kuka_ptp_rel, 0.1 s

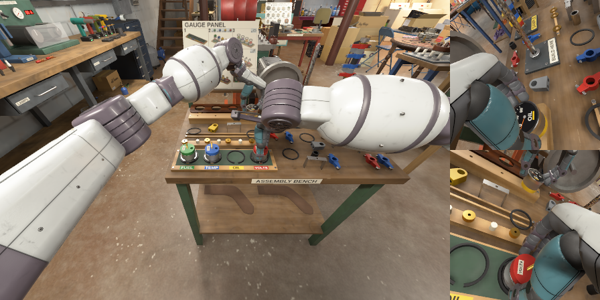R joints 123 48 -89 125 51 -90 91, 695 -125 54, -2 1 -100, 97 -23 -2, 46, tips 22 17 153, 30 85 155, 5 83 155. L joints 116 9 -66 54 86 -69 -31, 945 -126 81, 0 0 -100, -35 94 0, 59, tips 22 -19 153, 30 -98 155, 5 -98 155. Torso joints 273. Base. Head 0 43. Camera 263 0 447, 73 0 -68, 0 -100 0

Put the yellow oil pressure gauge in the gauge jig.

R: GRIP(46.8)
L: GRIP(50.4)
L: SET_thumb({thumb_x 0.0, thumb_y -1.4, thumb_z 0.0})
L: SET_index({index_x 0.0, index_y 1.7, index_z 0.0})
L: SET_middle({middle_x 0.0, middle_y 1.4, middle_z 0.0})
